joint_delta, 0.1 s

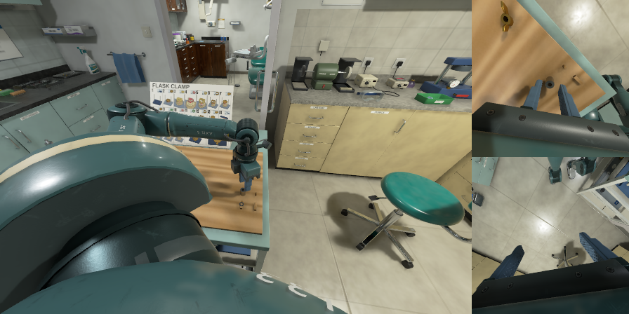R joints -20 138 36 111 -46 80 -139, 383 -244 326, 0 0 -100, 0 100 0, 110. L joints 49 78 -61 122 -103 84 25, 352 341 67, 0 -1 -100, -30 -95 0, 33. Torso joints 438. Base. Head 50 40. Camera 83 65 515, 49 59 -65, 77 -64 0

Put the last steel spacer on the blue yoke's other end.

L495516500511504492494500 B500500500
